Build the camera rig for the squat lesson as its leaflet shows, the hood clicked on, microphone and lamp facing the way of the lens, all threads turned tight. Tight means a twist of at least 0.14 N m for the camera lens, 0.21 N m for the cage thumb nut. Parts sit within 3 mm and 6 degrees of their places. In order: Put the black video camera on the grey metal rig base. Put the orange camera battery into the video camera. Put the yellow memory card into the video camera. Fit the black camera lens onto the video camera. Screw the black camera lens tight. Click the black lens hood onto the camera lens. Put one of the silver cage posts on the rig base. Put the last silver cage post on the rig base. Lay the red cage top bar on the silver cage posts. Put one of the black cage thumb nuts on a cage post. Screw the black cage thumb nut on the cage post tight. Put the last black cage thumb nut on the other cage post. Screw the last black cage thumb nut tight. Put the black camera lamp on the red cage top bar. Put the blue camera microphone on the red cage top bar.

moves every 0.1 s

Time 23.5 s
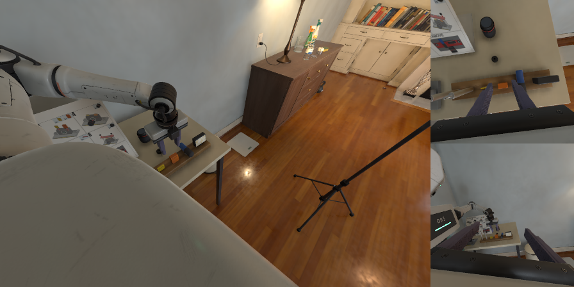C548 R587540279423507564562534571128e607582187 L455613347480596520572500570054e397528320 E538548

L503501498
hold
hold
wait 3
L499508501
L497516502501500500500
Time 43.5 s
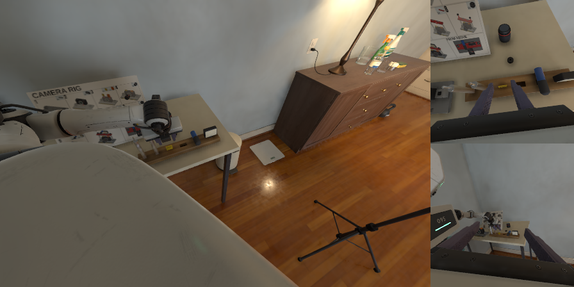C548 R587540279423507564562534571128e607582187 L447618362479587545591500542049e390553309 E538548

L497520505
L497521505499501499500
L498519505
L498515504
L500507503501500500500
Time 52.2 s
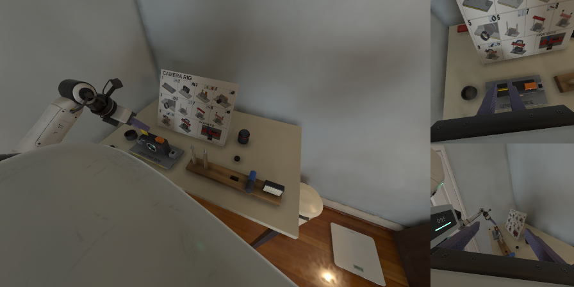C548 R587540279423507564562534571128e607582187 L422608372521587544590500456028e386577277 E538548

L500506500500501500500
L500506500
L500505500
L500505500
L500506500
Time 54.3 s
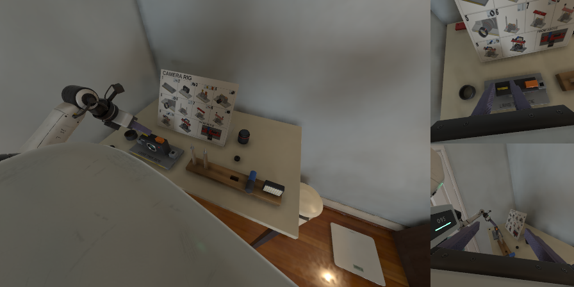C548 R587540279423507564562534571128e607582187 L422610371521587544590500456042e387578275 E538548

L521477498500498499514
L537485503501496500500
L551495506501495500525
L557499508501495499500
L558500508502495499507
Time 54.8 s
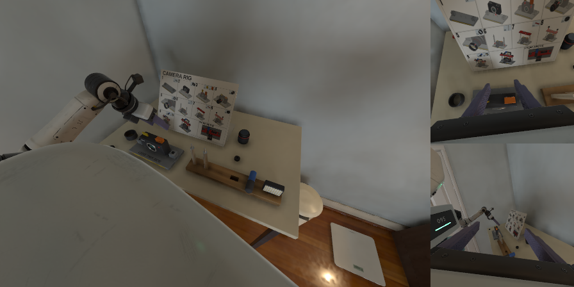C548 R587540279423507564562534571128e607582187 L443604373518587546593500462067e387574288 E538548

L558500506502496499500e507476544
L556501504501496499503e508467547
L543501502501497499500e508469538
L529501500500498499500e506470527
L524501498500499498500e506469522
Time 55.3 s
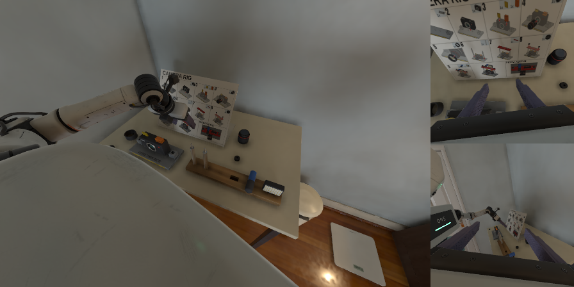C548 R587540279423507564562534571128e607582187 L469604375515586549595501470077e391557310 E538548

L521501498500499498500e509481518
L520502499500499499500e515507514
L524502499499498499500e525532513
L535503496499498500500e538545516
L543503494500498500500e549545517
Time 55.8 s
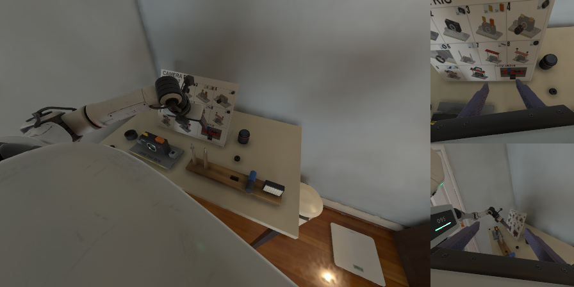C548 R587540279423507564562534571128e607582187 L482605373514586549596500473077e403564319 E538548

L550504494499496500500e558537519
L555506494496494500500e562519524
L558508499492492500500e563499528
L556510505488489500500e563486527
L550511510485488500500e560482521
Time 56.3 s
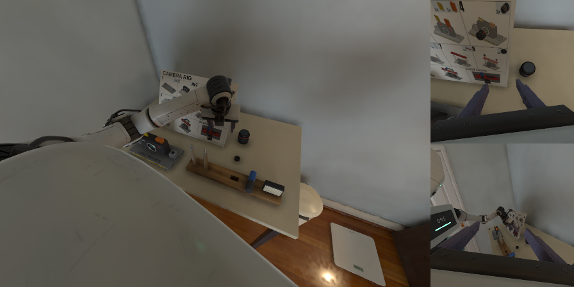C548 R587541279423507564562534571128e607582187 L512609372506591540599499487077e437571332 E538548

L544511513483487499500e558486512
L538510514482487499500
L533510513484489499500
L529509512486490498500
L525508511488491498500
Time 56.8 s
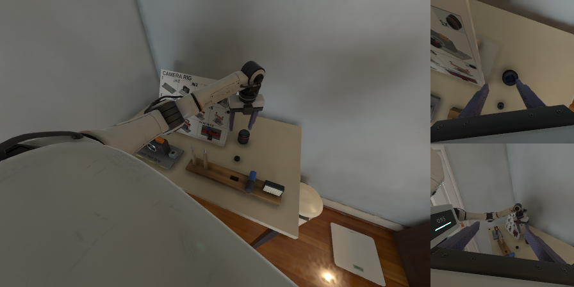C548 R587541279423507564562534571128e607582187 L532615379500599511600499510077e468563335 E538548

L521507509490492499500
L514505506493494499500
L506503503
hold
hold
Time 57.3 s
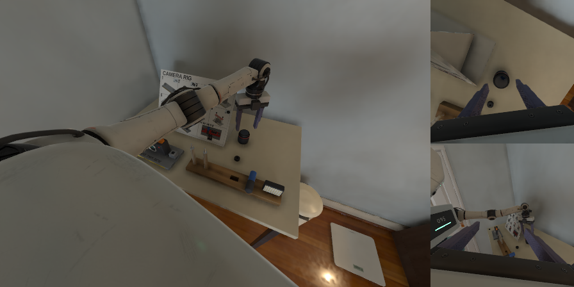C548 R587541279423507564562534571128e607582187 L538616382500600500598500518077e482555333 E538548

hold
hold
hold
hold
L499507500
L499514500
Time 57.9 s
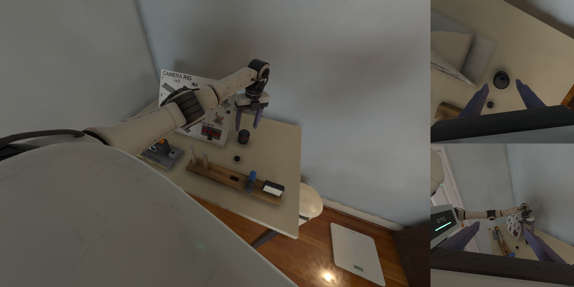C548 R587541279423507564562534571128e607582187 L538618382500600500598500518077e481556333 E538548

L499519501
L499521500
L499518500
L500513500
L500507500500500500500
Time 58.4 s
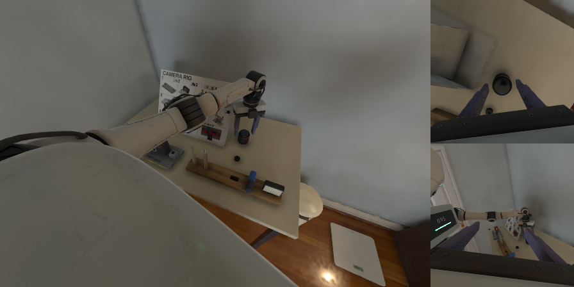C548 R587541279423507564562534571128e607582187 L538627382500600500598500518077e482559331 E538548

L500503500
hold
L500500500500500500460
L500500500500500500460
L500500500500500500460
hold
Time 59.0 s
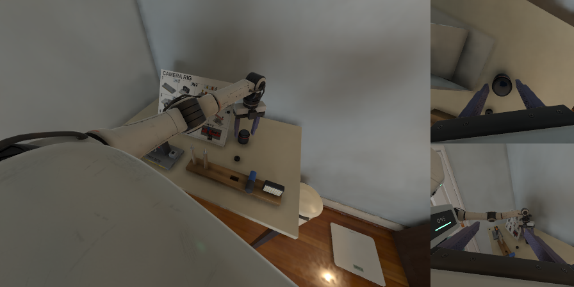C548 R587541279423507564562534571128e607582187 L538628382500600500598500518065e482559331 E538548

L500500500500500500460
L500500500500500500460
L500498500500500500490
L500492500500500500490
L500484500500500500490
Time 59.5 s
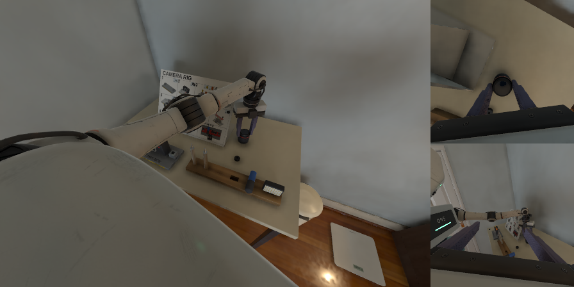C548 R587541279423507564562534571128e607582187 L538626382500600500598500518055e482559331 E538548

L500477500
L500474500
L501477500
L500483500
L500490500
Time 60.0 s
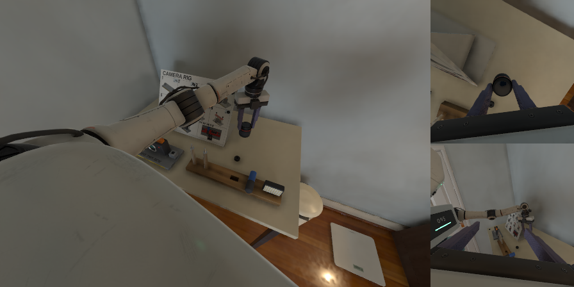C548 R587541279423507564562534571128e607582187 L538615382500600500598500518055e481555333 E538548

hold
hold
hold
hold
L498494496501503498500
L496487492504507496500
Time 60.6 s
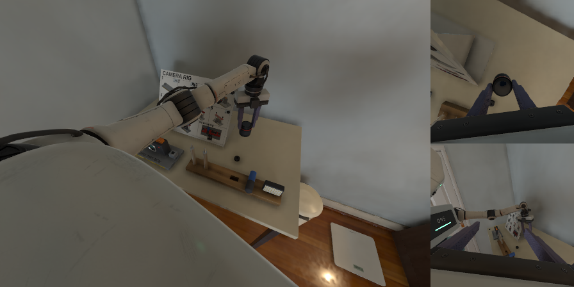C548 R587541279423507564562534571128e607582187 L537613381502600502599498515055e479556334 E538548

L493479488506511493500
L492473484507515491500e459517505
L490468480508517490500
L489466478509518489500
L490468479508518490500
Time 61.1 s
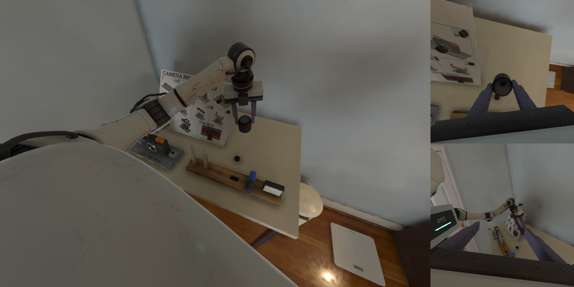C548 R587541279423507564562534571128e607582187 L532597371523596515597480484055e456564336 E538548

L492472482507516492500
L495479487505511494500
L497486491503507496500
L498493495501504498500
hold
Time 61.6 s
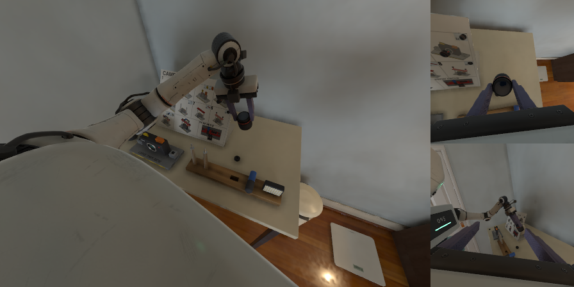C548 R587541279423507564562534571128e607582187 L530589366533593517591474468055e445564336 E538548

hold
hold
hold
hold
B498500507
B495500520
